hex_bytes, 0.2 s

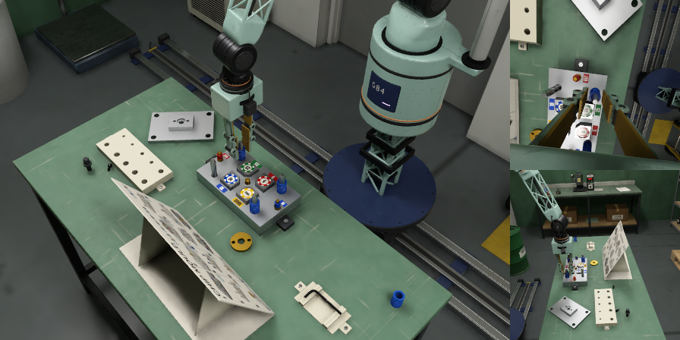R -57 1110 1074, 1 100 0, 74 0 67, 38. Base. Camera 1198, -1 75 66, 100 1 0

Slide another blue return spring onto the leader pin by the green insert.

7FF8017E7800800800C63800800800
